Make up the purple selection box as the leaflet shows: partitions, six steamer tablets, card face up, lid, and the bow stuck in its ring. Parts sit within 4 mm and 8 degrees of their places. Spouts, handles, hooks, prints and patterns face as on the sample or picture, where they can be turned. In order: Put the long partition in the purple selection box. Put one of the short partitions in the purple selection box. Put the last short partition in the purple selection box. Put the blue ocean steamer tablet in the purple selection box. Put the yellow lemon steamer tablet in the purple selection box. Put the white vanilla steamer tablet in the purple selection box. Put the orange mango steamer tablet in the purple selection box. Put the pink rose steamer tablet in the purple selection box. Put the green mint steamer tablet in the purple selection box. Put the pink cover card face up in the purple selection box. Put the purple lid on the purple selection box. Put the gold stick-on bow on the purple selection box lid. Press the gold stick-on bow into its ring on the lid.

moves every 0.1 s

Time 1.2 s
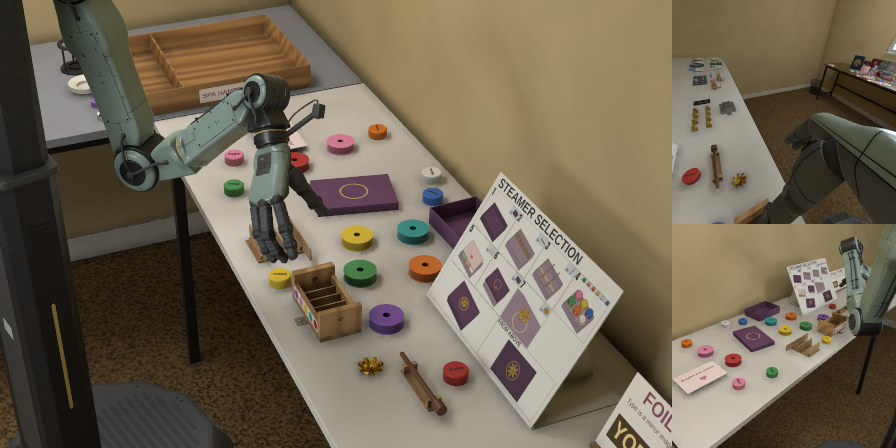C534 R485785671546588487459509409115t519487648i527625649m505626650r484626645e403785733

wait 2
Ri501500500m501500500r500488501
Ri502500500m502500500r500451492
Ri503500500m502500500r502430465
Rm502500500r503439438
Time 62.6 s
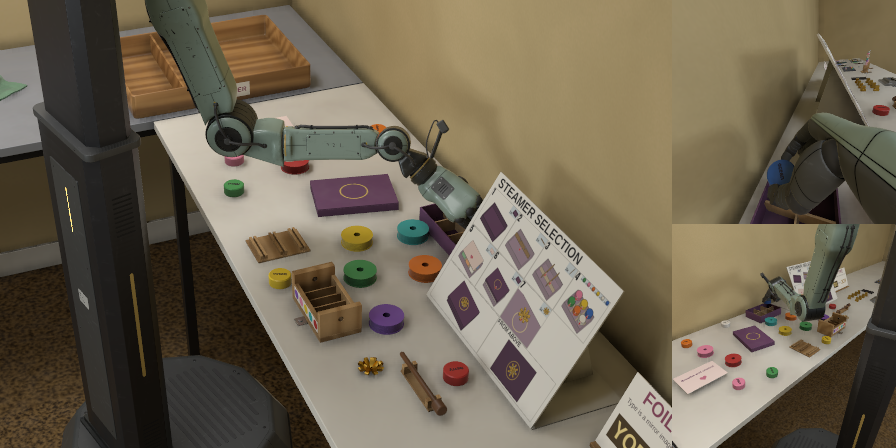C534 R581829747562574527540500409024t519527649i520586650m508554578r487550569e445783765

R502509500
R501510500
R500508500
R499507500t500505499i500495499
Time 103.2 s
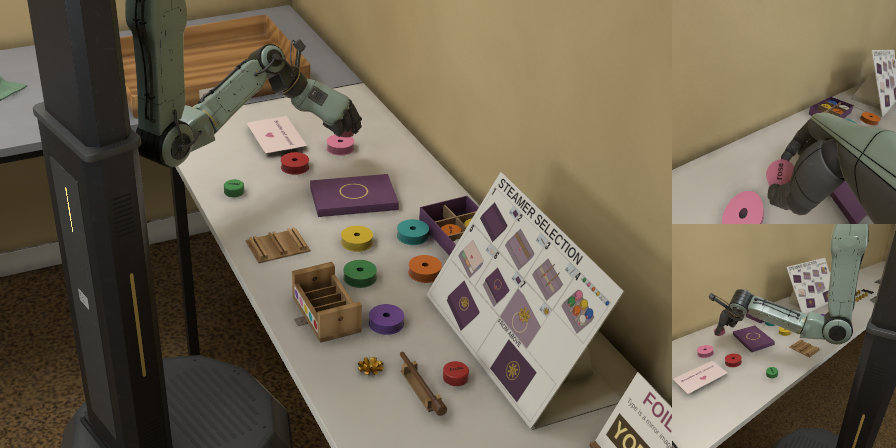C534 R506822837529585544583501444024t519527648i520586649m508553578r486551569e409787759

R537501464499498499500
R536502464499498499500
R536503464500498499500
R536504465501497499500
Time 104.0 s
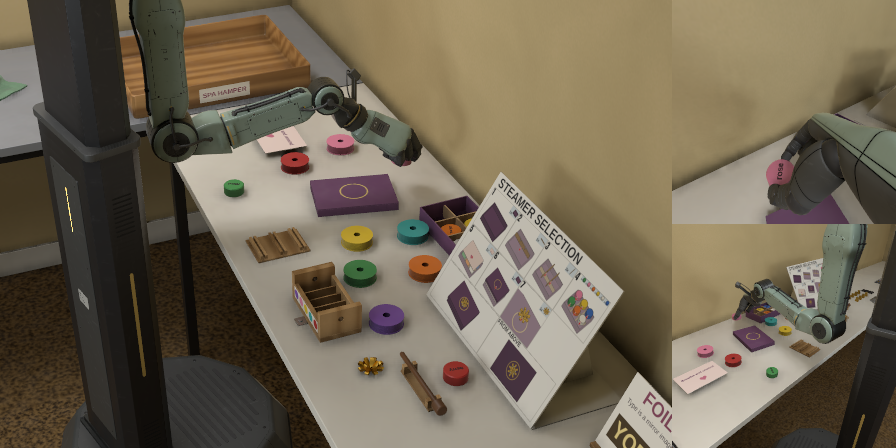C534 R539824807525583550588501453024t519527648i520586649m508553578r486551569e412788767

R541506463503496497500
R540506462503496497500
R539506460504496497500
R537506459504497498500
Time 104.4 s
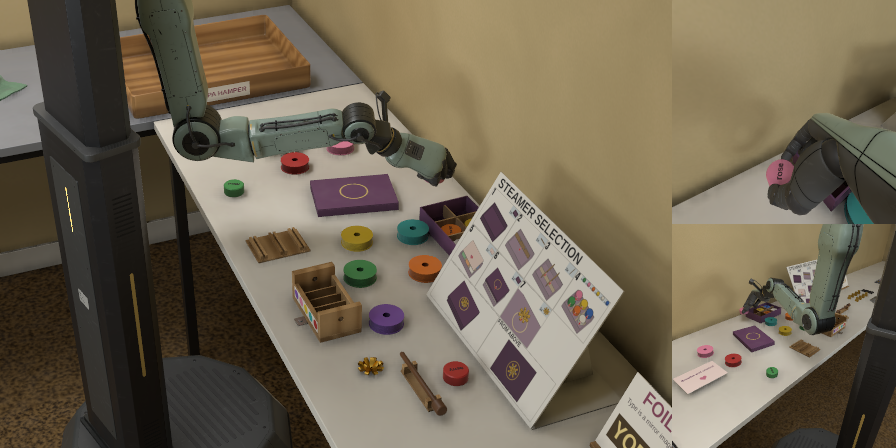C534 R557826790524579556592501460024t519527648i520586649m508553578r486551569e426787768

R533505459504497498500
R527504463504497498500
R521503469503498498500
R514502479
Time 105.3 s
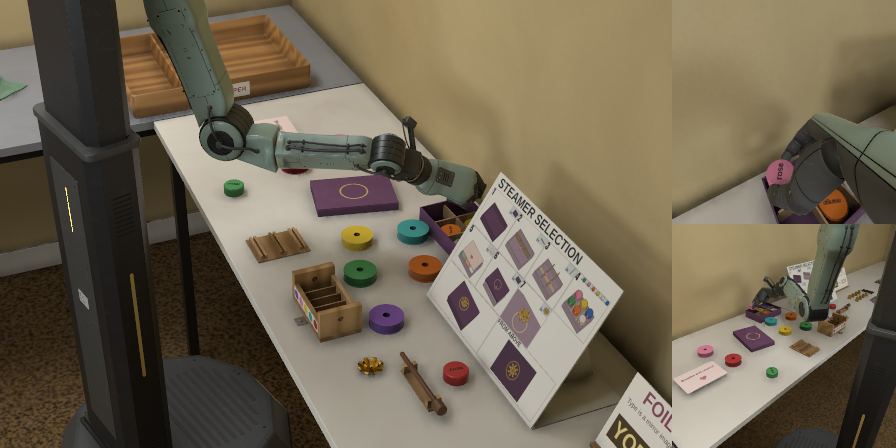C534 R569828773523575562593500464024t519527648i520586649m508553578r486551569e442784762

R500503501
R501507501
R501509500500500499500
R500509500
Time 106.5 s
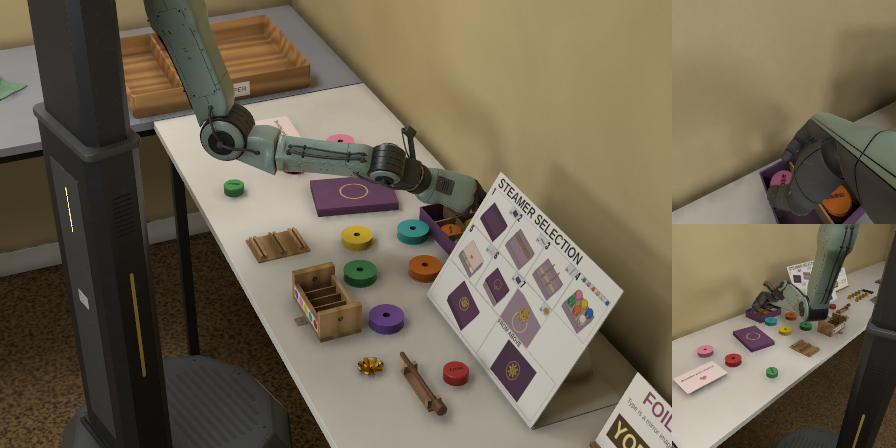C534 R570833774524575562593500464027t519525649i520588650m508553578r486550569e443784762

Rm500499508r500499506
Rm500499508r501499507
Rm500500506r501499506
hold
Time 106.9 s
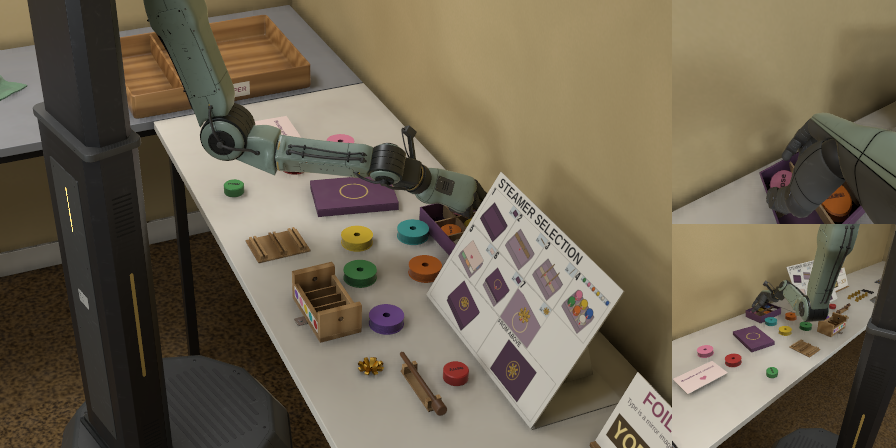C534 R570833774524575562593500464030t519522649i520590650m508552588r487549578e443784762

hold
R500495500r500500501
R499488500t500498500i499503500
R495478500501499500500t500495500i499506500m500500501
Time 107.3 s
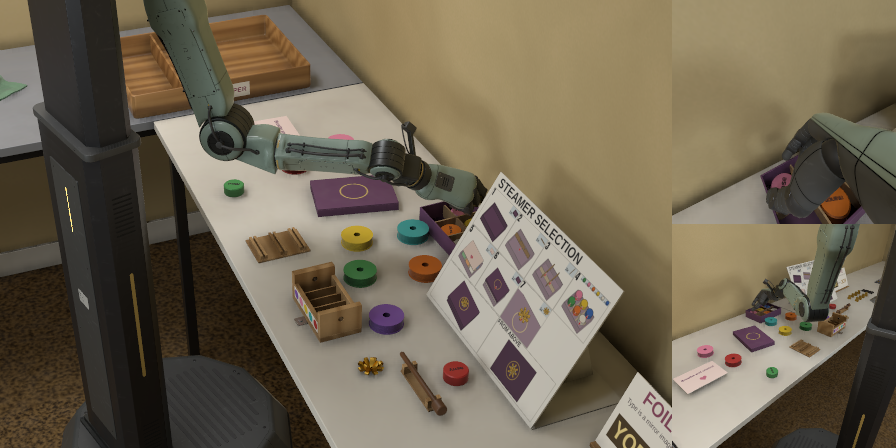C534 R569830774524575562593500464032t519521649i519592650m508552589r487549579e442784762

R487473500i500505500
R471480499501497500500
R456492499502494500500
R449499500503492499500
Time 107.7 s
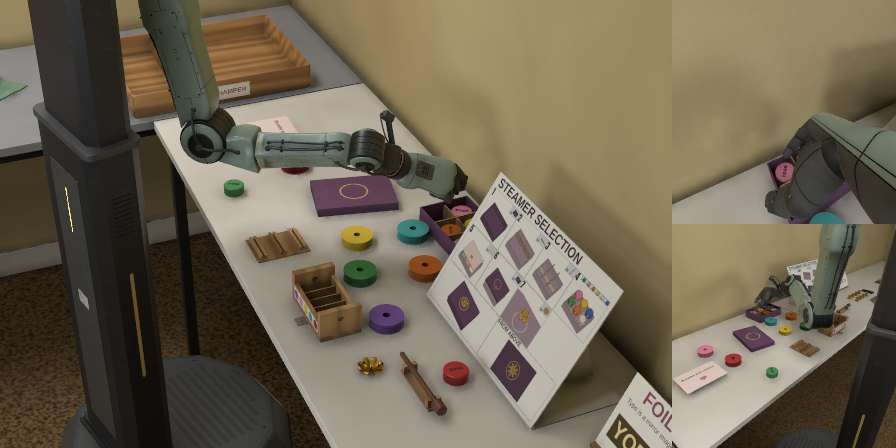C534 R555823773521573565595500470038t519517649i520595650m508552590r487549579e432786763

R448501501503492499500
R448502503502493500500
R448503505502493500500
R448503507502492500500
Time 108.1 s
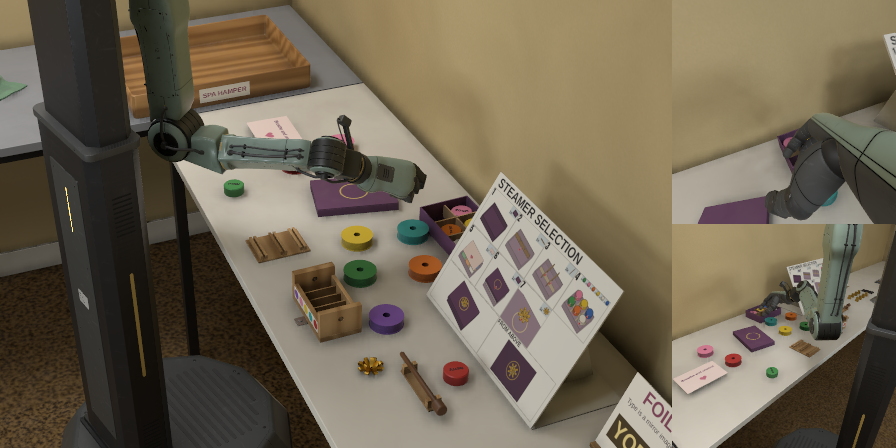C534 R532823775515571568598500479038t519517649i520595650m508552590r487549579e415788767

R448502507502492500500
R448503508501492500500
R448503510501492500500
R449503511501492501500
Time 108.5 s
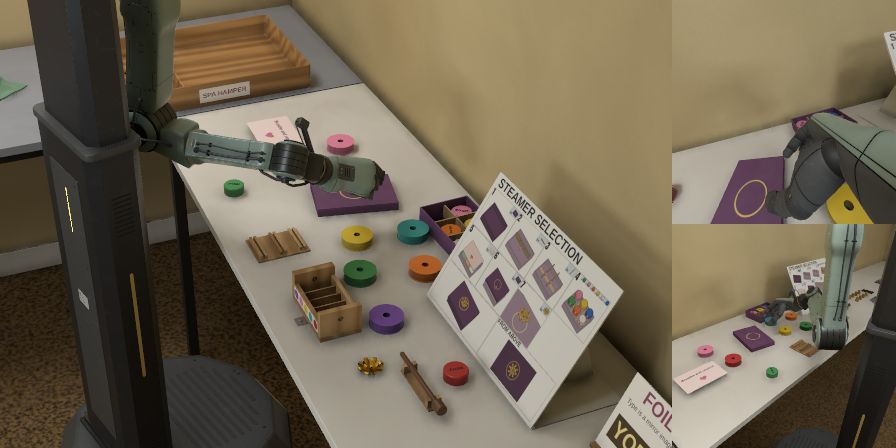C534 R509824779507571570600499490038t519517649i520595650m508552590r487549579e399786775

R450503512500491501500
R450502513500491500500
R449502513499491500500
R449503514498490501500
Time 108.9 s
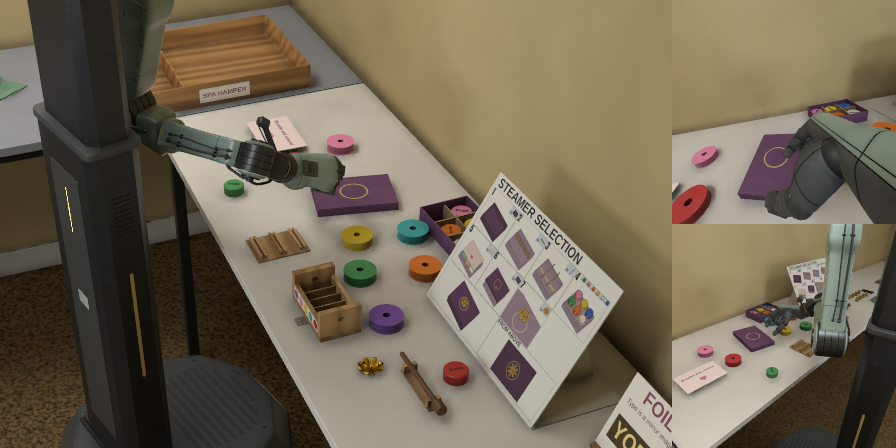C534 R486825784499572569600499503038t519517649i520595650m508552590r487549579e387782785

R449503515498490501500
R450502514497490500500
R450502514496489500500
R450503515495488500500
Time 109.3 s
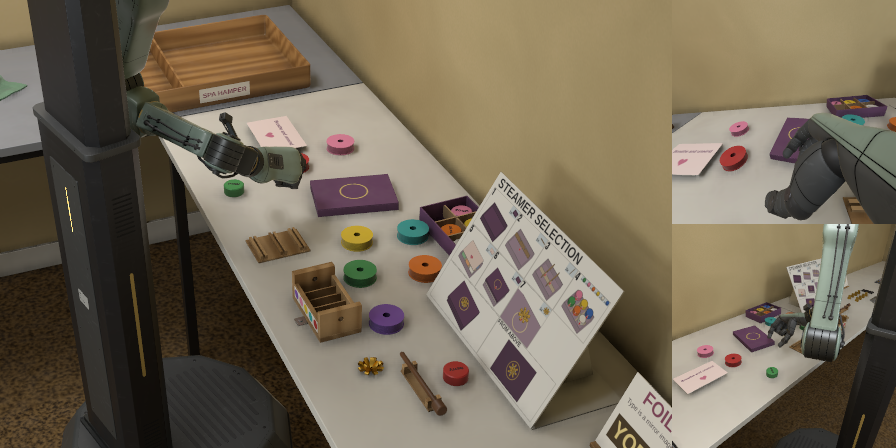C534 R464826790489576564599499517038t519517649i520596650m508552590r487549579e379776799

R451503515494487499500
R457502514493488499500
R464502512494489499500
R475502508496491499500
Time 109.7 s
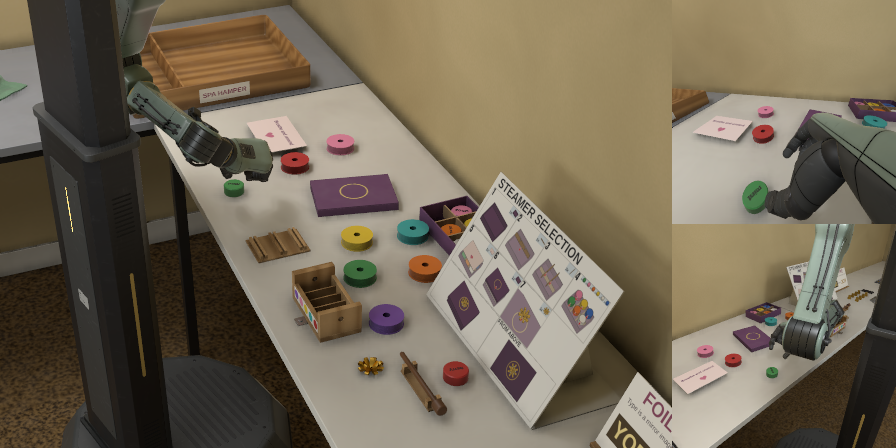C534 R446827795482582555595499533038t519517649i520595650m508552590r487549579e376768814

R484502505497494500500
R492501502
hold
hold
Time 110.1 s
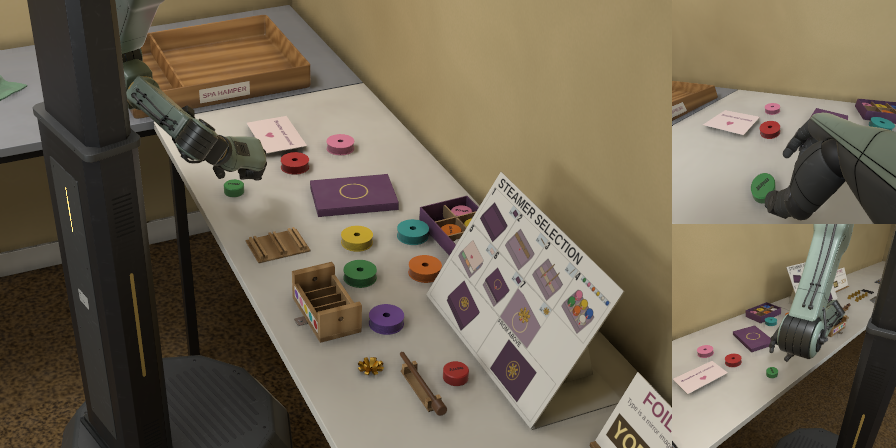C534 R443827796480583552593500536038t519517649i520596650m508552590r487549579e376766817

hold
R498504504
R496509509
R493515515
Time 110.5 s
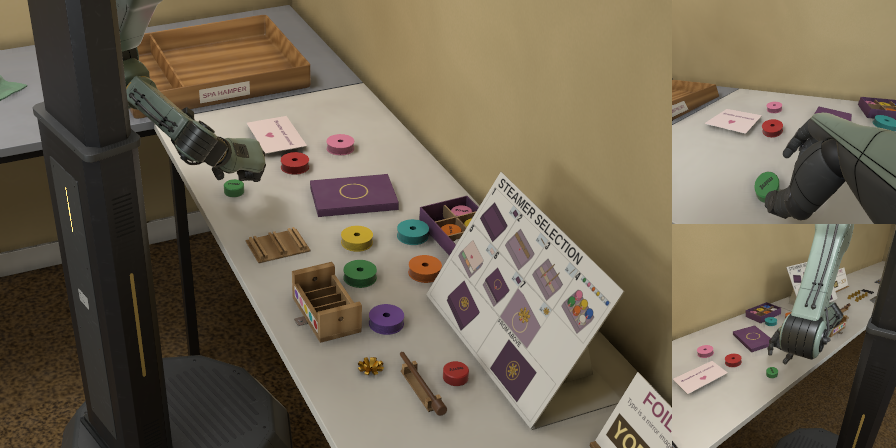C534 R442830798479583552593500536038t519517649i520596650m508552590r487549579e374765817

R492520518
R493523515
R497522508
R499518504
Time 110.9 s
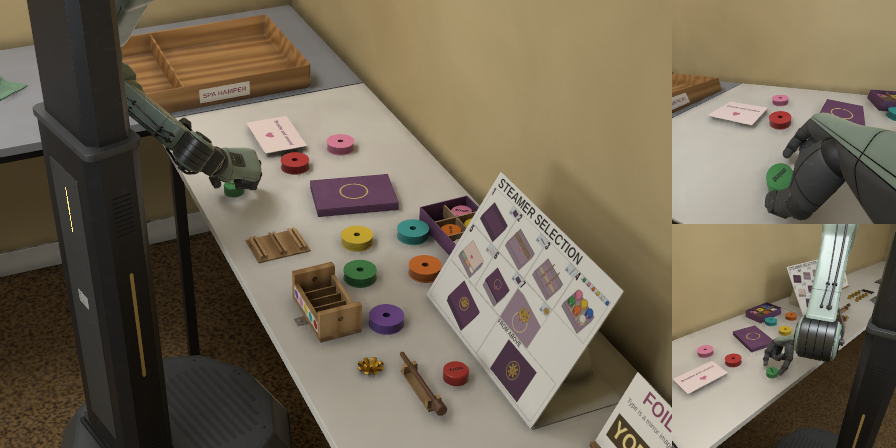C534 R440840804479583553593500536038t519517649i520596650m508552590r487549579e366763813

R500512501
R501506500
hold
hold
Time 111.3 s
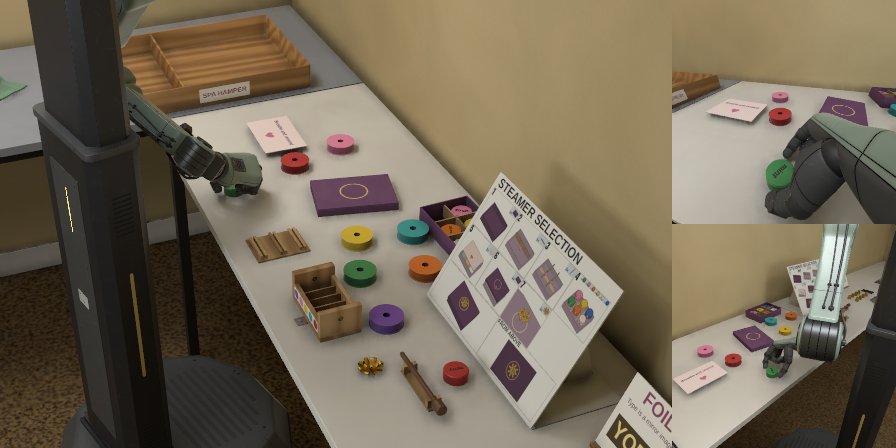C534 R440842804480583552593500536038t519517649i520596650m508552590r487549579e366764811

Rt501503500i500498500
Rt501507500i500495500
Rt500510500i500492500
Rt500510500i500490500
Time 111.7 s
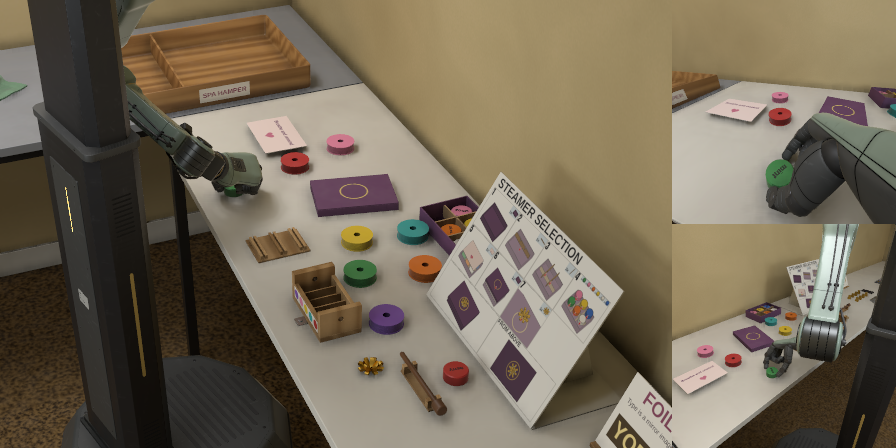C534 R440842804480583552593500536027t520525649i520589650m508552590r487549579e366764811

Rt500501500i500498500m500500499
Rt500504499i500495499m500500497r500500497
Rm500499496r500500496
Rt500505499i500495499m500500496
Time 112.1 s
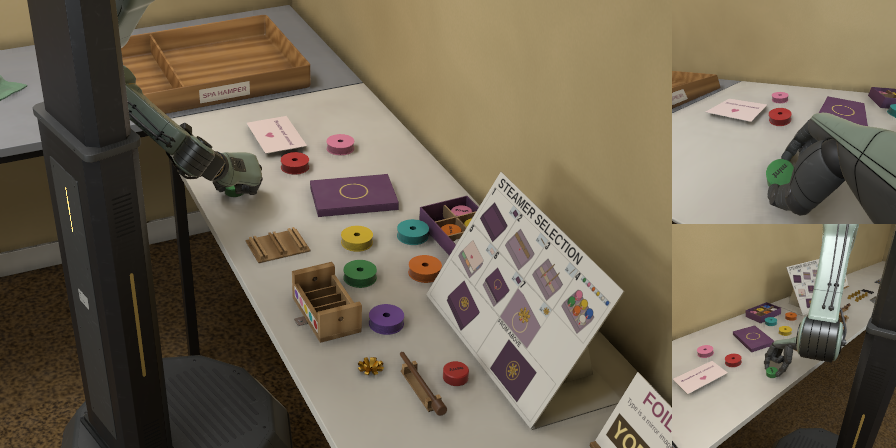C534 R440842804480583552593500536024t519527648i519587649m508552587r487549576e366764811

Ri501495500m500500496r500500497
Rm500500496r500500497
Rt501505500m500500496r500500497
R500499500m500500496r500500497
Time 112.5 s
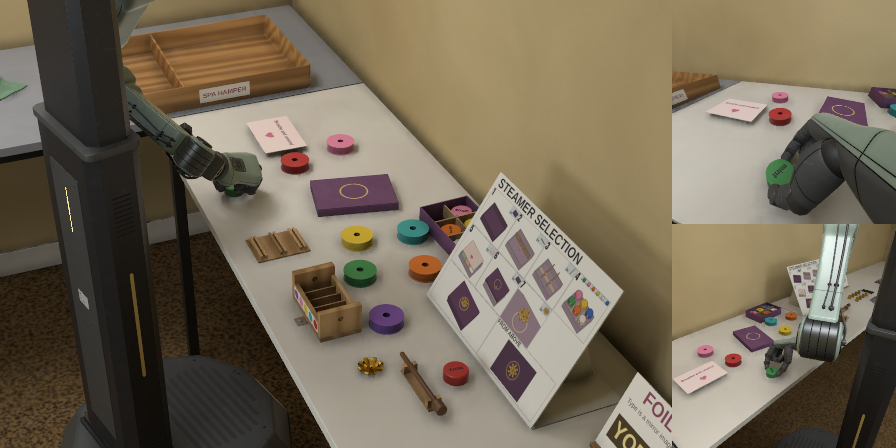C534 R440842804480583552593500536023t520527648i520586650m508552582r487549573e366764811

R500495500t500506499i500495499m500500497r500501497
R500489499i500494499m500501497
R503479498
R508473495500501500500t501506499r499501499
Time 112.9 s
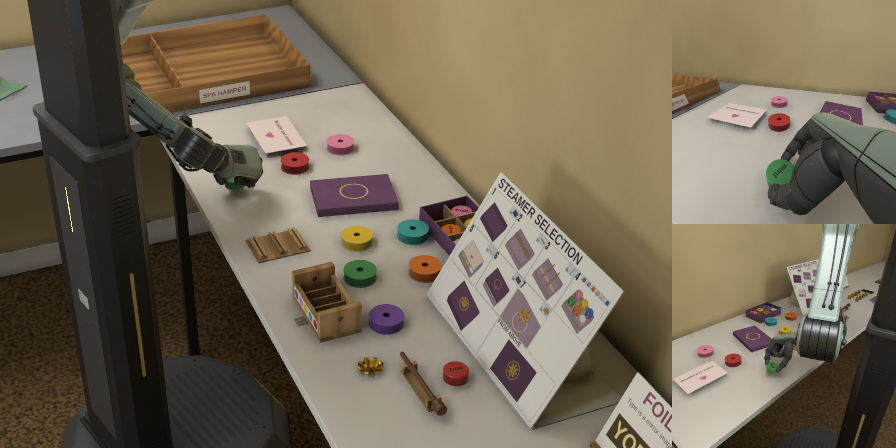C534 R441835803480583552593500536024t519527648i519586650m508553578r487550570e365763812

R520476487500503500500
R533482478500505500500
R541487474500506500500
R544492473500507500500
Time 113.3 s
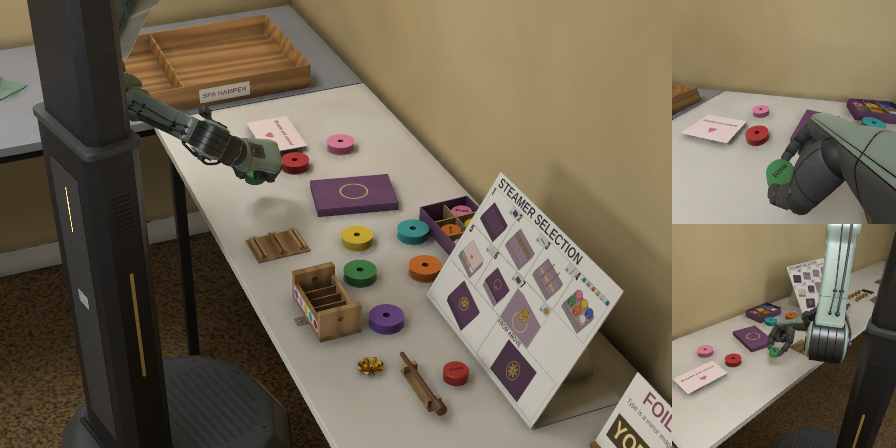C534 R455828794484583553596500529024t520527648i519586650m508553578r486550570e368769804

R544494474500507500500
R544495475500507500500
R545496476500508499500
R547497478500508499500
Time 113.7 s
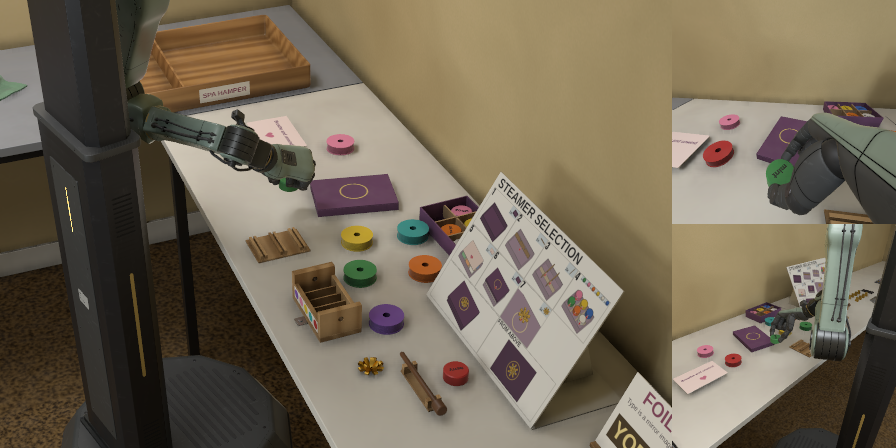C534 R476826783490583555598500518024t520527648i519586650m508553578r486550570e380779791

R547497479500507500500
R547497480500508500500
R547497481500508499500
R547498483499508499500
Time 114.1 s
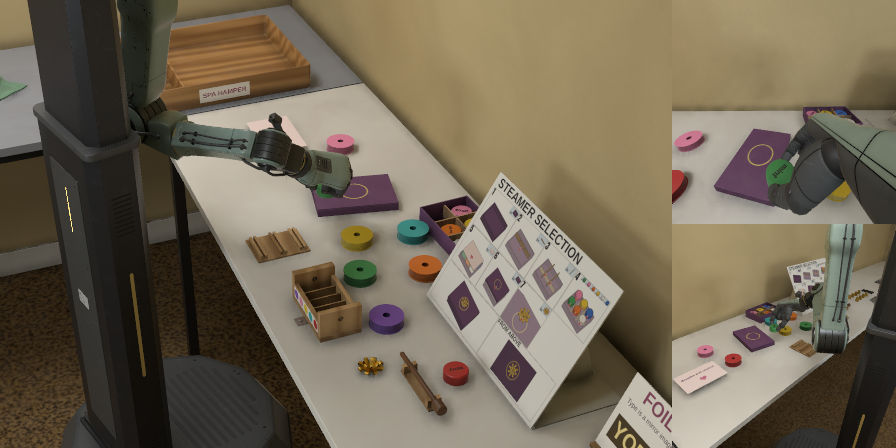C534 R497825775495583556600501507024t520527648i519586650m508553578r486550570e393785780

R548498485499509499500
R549498487500509499500
R549499488500510499500
R549500490499510499500
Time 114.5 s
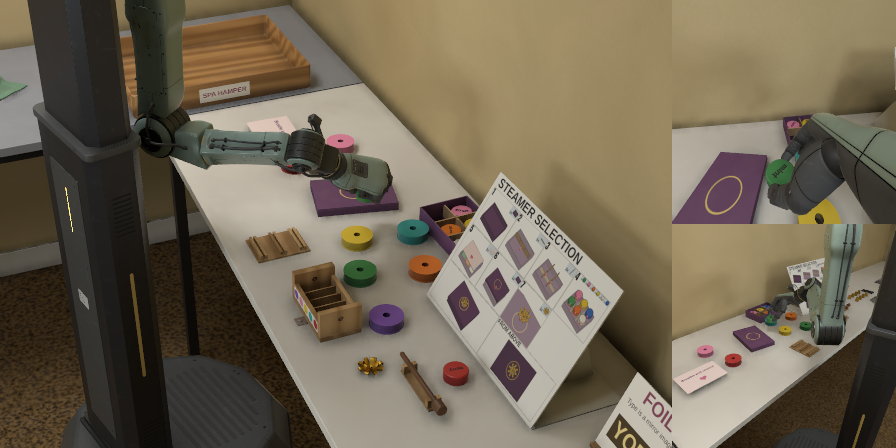C534 R519824769503583556600501493024t520527648i519586650m508553578r486550570e407787771

R549501492499511500500
R549502494499511500500
R549503496499512499500
R548504498499512499500
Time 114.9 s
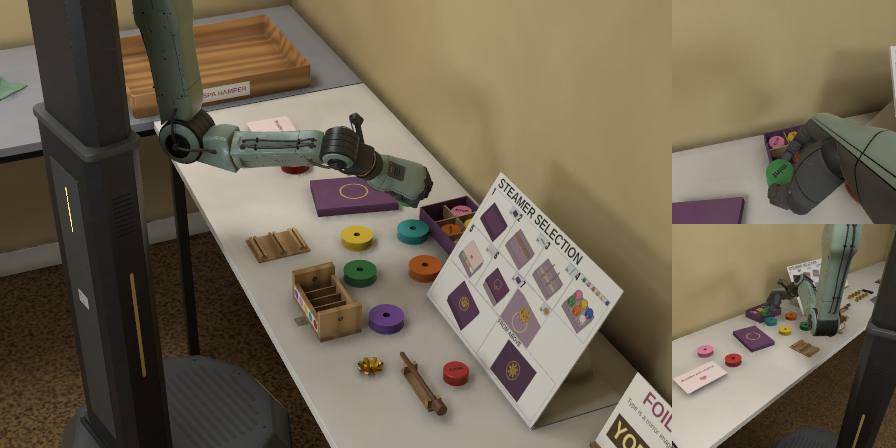C534 R541825767512583555597501477024t520527648i519586650m508553578r486550570e421788765

R542506501499511499500
R534507502500510499500
R523506502500508499500
R513504501499505499500
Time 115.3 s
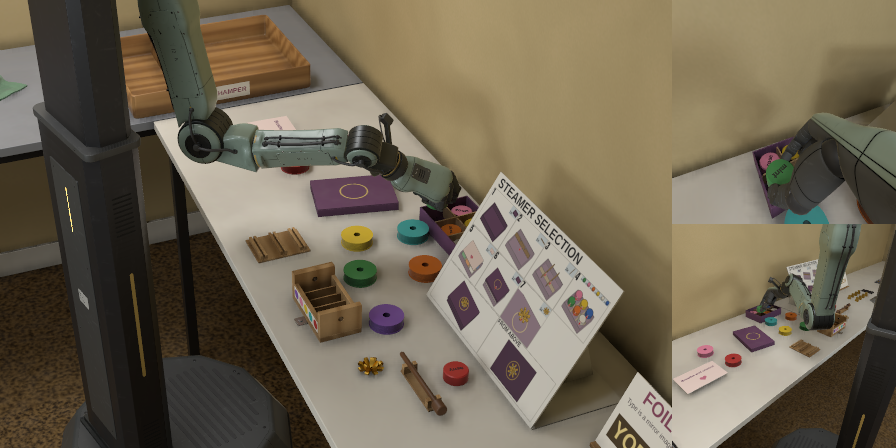C534 R555827768519583553594501465024t520527648i519586650m508553578r486550570e431787764

R505503501
hold
hold
hold
R500504500500501500500
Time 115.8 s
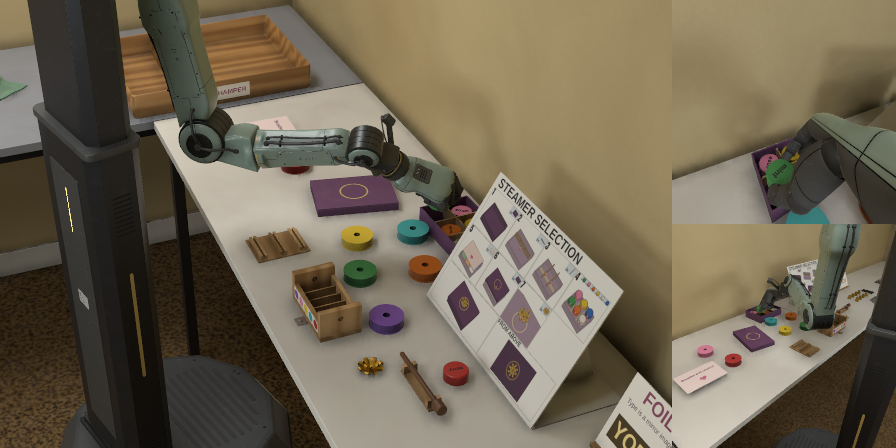C534 R556828768520583552593500464024t520527648i519586650m508553578r486550570e431786764

R499507500
R499509500
R500510500
R500509500
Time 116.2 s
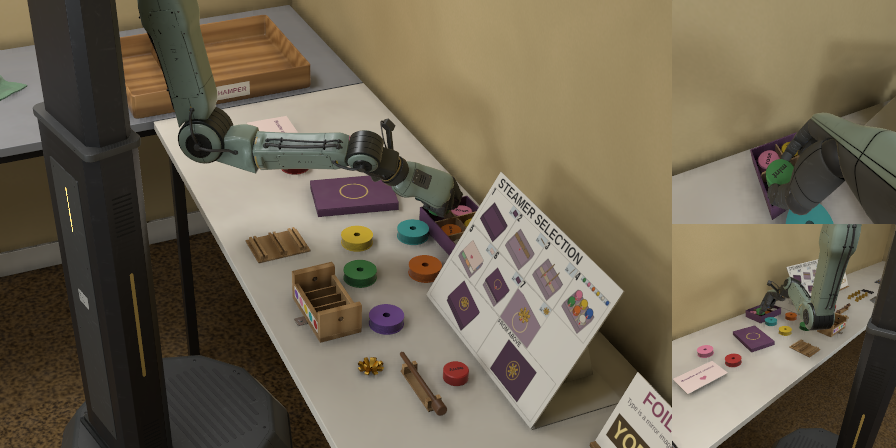C534 R556832768520583552593500464024t520527648i519586650m508553578r486550570e431787764

R500507500t500505499i501495499
R499504500t500502500i500498500
Rt500499500i500501500
R500500500
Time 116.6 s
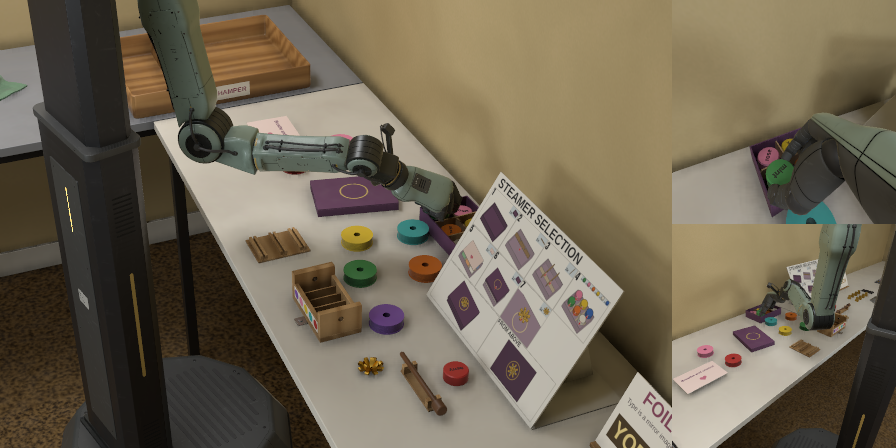C534 R556834768520583552593500464025t519526649i519587650m508553578r486550570e431787764

Rt500499500i500501500
Rt500499500i500501500
Rt500496500i500503500m500499505r500499504
Rm500500507r500499506
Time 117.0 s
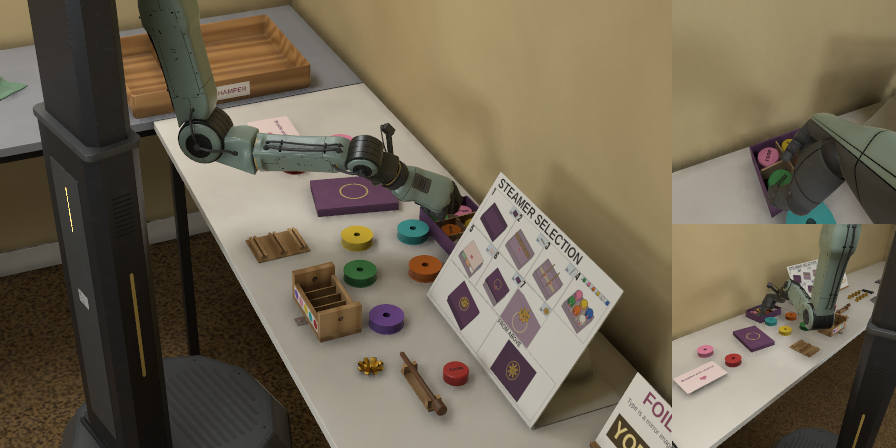C534 R556834768520583552593500464027t519525648i519588650m508553579r486550570e431787764

Rm500500507r500499507
Rm500500506r501499506
hold
hold
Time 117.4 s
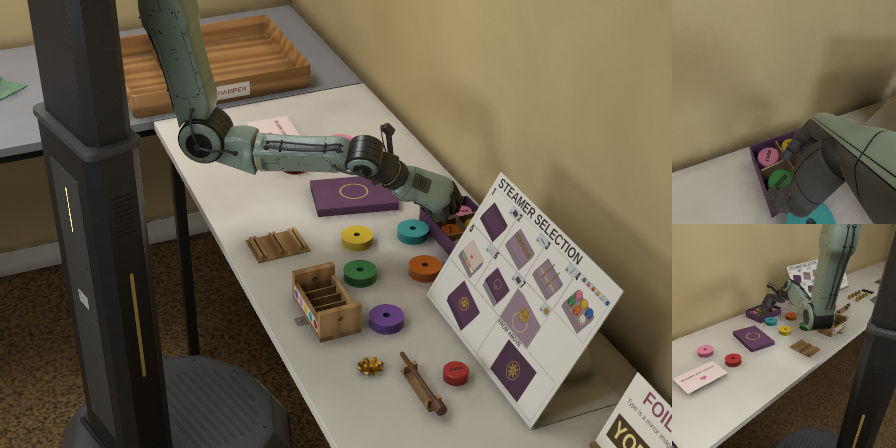C534 R556834768520583552593500464030t519522648i519590650m508552587r487549578e431787764

R500496500
R500492500
R500487500m500500501
R500483500
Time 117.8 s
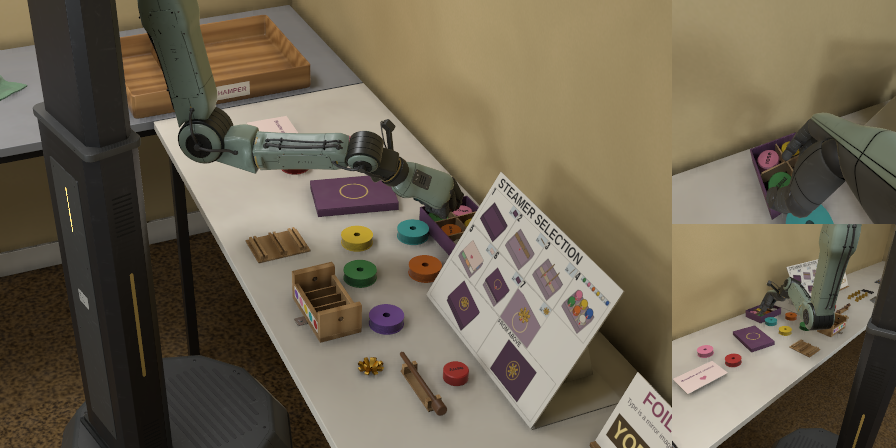C534 R556830768520583552593500464030t519522648i519590650m508552588r487548579e431787764

R500485500r500500501
R500490500
R500495500m500500501
hold
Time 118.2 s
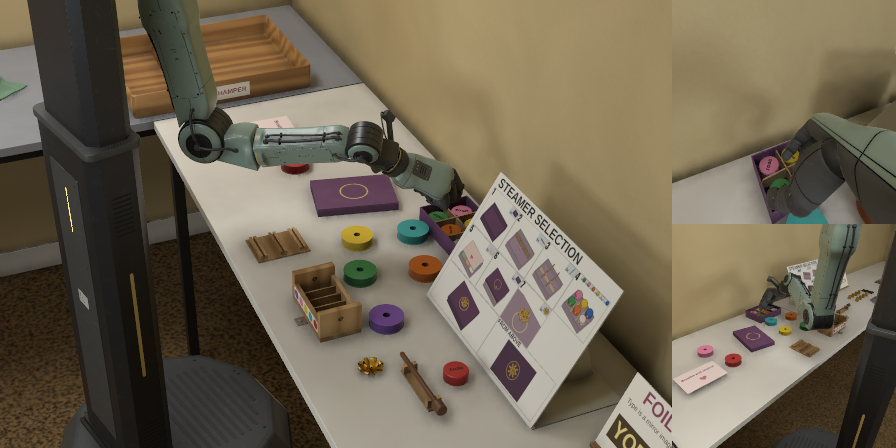C534 R556826768520583552593500464030t519522648i519590650m508552589r487548580e431786764

hold
R500495500
R500490500
R500488500
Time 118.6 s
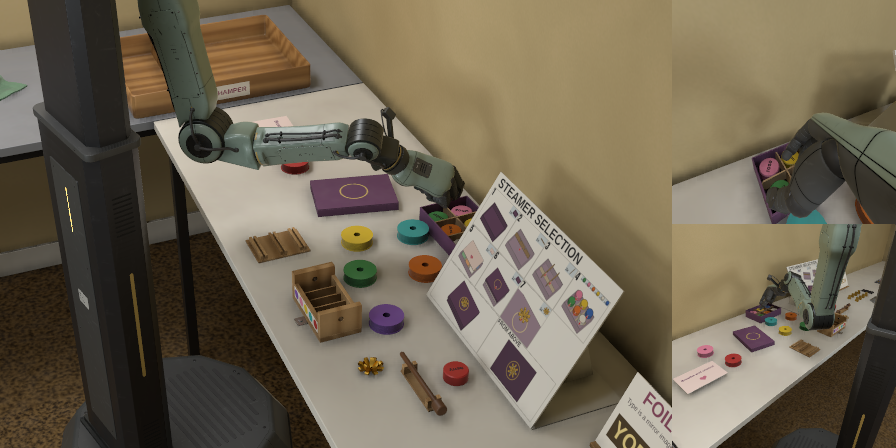C534 R556824768520583552593500464030t519522648i519590650m508552590r487548580e431786764

R500489501
R500494501
R500498500
hold
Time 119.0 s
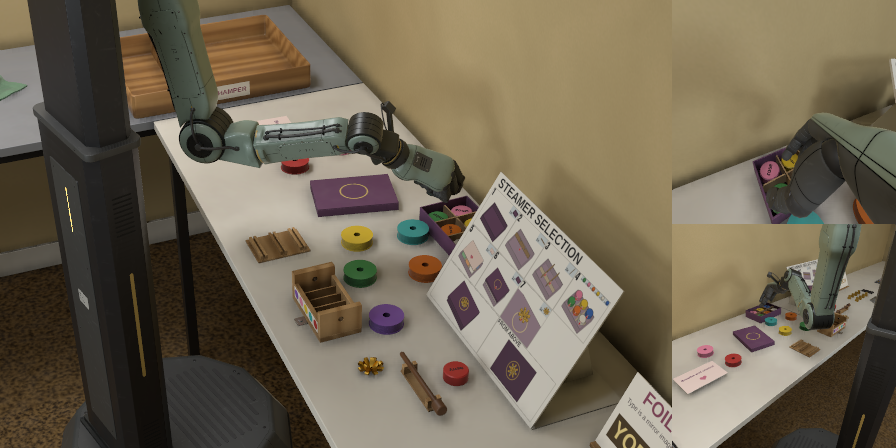C534 R556821768520583552593500464030t519522648i519590650m508552590r487548580e431786764

hold
Ri500501500
Rt518506501i500510500m499502504r500500501
Rt549532492i502540494m498514538r499499519
Rt563558473i509565479m496565561r496531556
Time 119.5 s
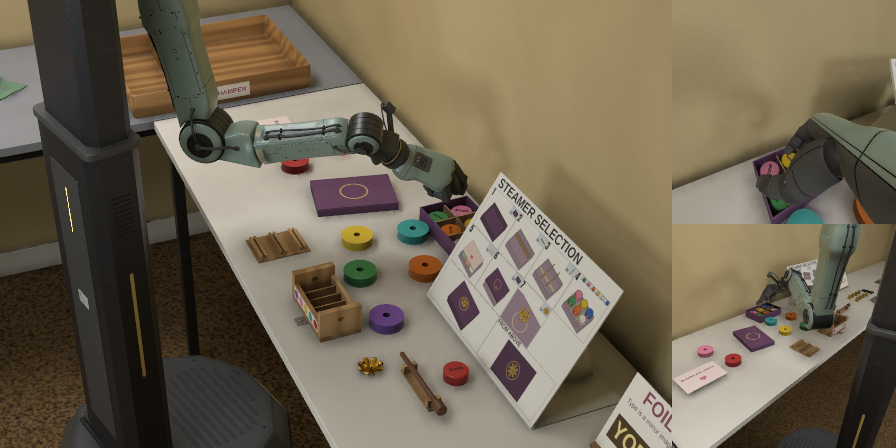C534 R556821768520583552593500464029t553538647i520616648m507556613r486546591e431786764

Rt545576453i511562472m498617535r492592556
Rt502576445i511542472m500616493r492617520
Rt483550463i508517485r495590486
Rt488521484i504505495m501513490
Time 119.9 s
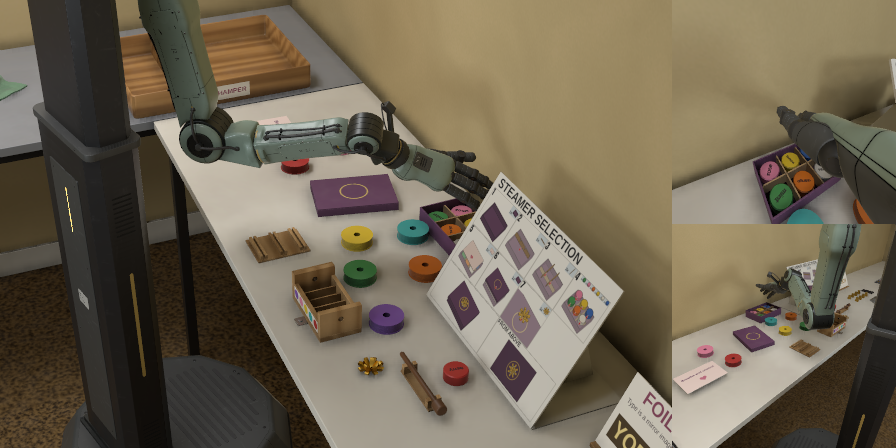C534 R556821768520583552593500464035t574621590i533669618m506680626r478663627e431786764

Rt496501501i498492508m500491507r500511490
Rt498482513i490456530m499445525r501478513
Rt486465516i488419534m500396501r504416515
Rt471451509i494403519m502391458r508386476
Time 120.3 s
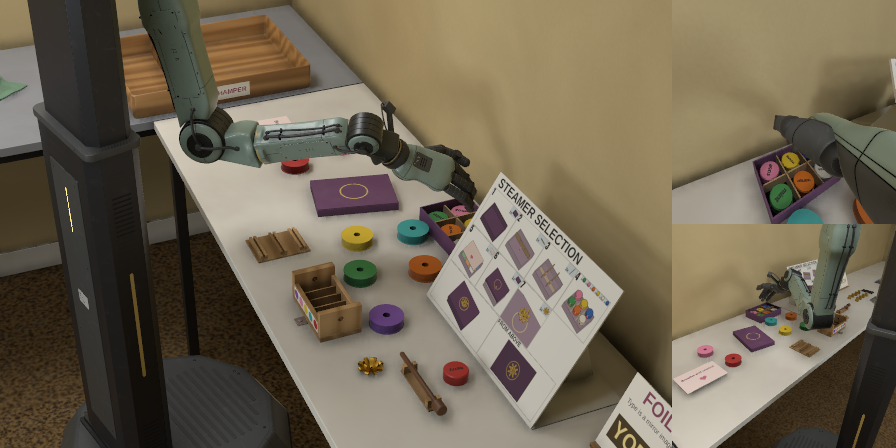C534 R556821768520583552593500464000t563599605i522611652m505595645r480611643e431786764

Rt463449495i499433504m503431445r507411446
Rt472464494r505463444
Rt485481496
Rt494496496i500496499m500499493r500500491
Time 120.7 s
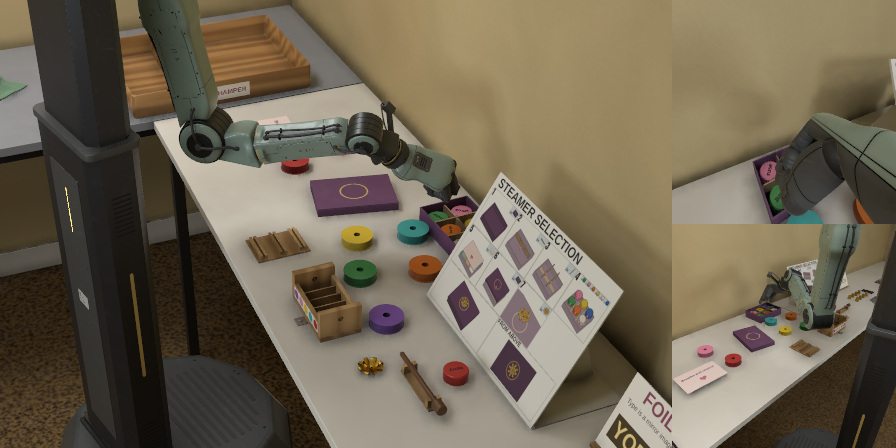C534 R556821768520583552593500464000t531556600i523563650m508552595r487548582e431786764

R501500500t496497496i500495499m500500494r500500497
R504501497498501500500i500495499
R509503494495501501500r500500499
R518505488491501501500t499499500
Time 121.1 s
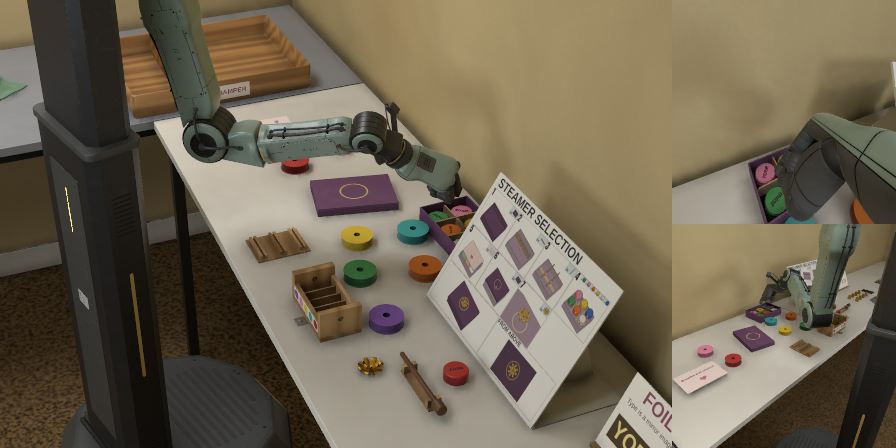C534 R559822766520586547593499463000t527553596i523558649m508552590r487548580e433786763

R526507483488502501500
R532509478484502501500
R536511476482502501500
R538512475481502501500
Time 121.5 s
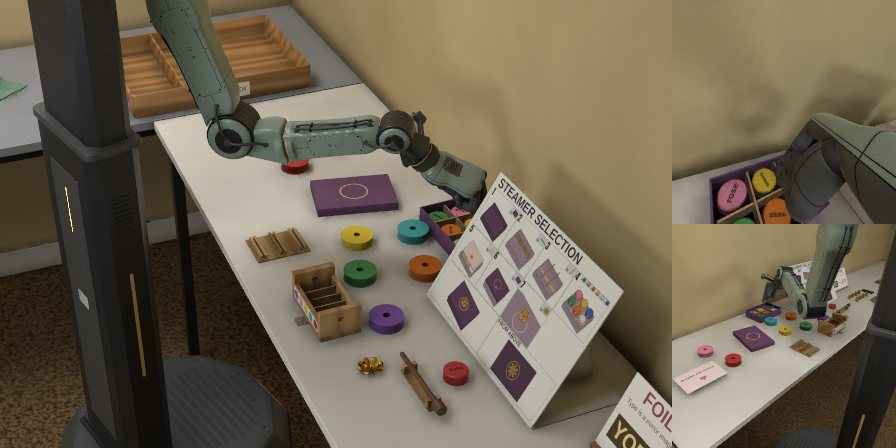C534 R574827755520595526592491462000t527553596i523558649m508552590r486548580e446783762

R537512475481502501500
R532511478483502500500
R525510483486501500500
R514514490491501500500
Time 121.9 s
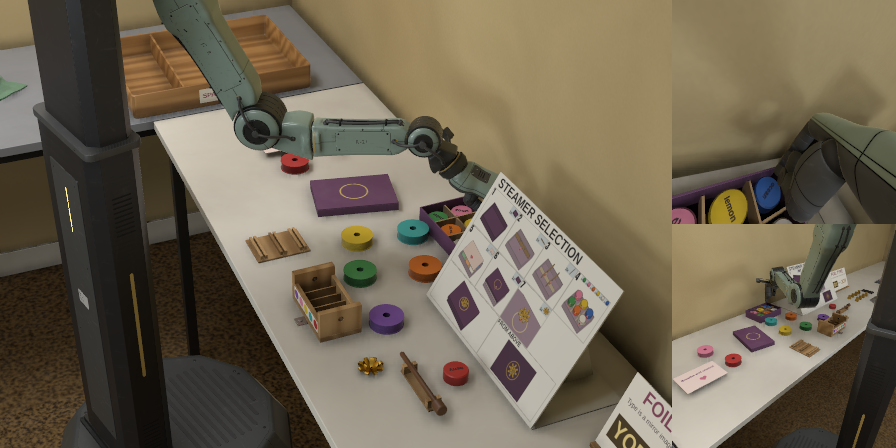C534 R586832745519598504592484463000t527553596i523558649m508552590r486548580e460777761

R506517496
R500515499
R500509500
R499507500i500499500
